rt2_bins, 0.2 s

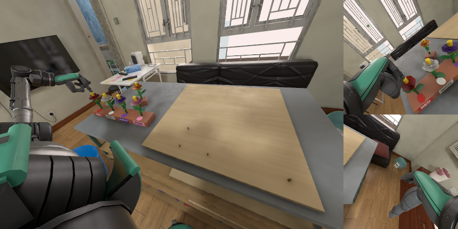R 481 -325 1134, 0 0 -100, 100 0 0, 96, tips 15 -12 123, 21 106 124, 4 106 125, -13 107 122, -28 104 102. L 229 794 1003, 36 -6 -93, -93 -11 -35, 0, tips 21 -44 80, 17 -48 125, 6 -43 75, -10 -40 66, -22 -39 60. Base. Head 45 30. Camera 164 62 1216, 49 61 -62, 69 -71 -16

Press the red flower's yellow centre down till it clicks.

0 128 128 128 128 128 128 0 128 128 128 128 128 128 128 128 128 128 128 128 128 128 128 128 129 125 128 128 128 255 128 128 128 128 128 128 128 128 128 128 128 128 128 128 128 128 128 128 128 128
